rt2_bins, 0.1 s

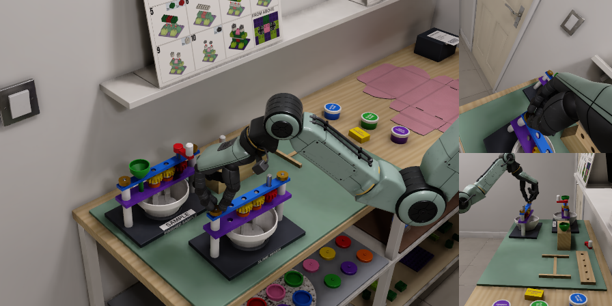R 610 272 178, 0 1 -100, 99 16 0, 5, tips 19 44 149, 30 67 149, 9 68 149, -13 49 79. Base. Camera 115 1134 1000, 39 -72 -57, -87 -49 3

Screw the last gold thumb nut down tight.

0 128 128 128 128 128 96 241 128 128 128 128 128 128 128 128 128 128 128 128 128 128 128
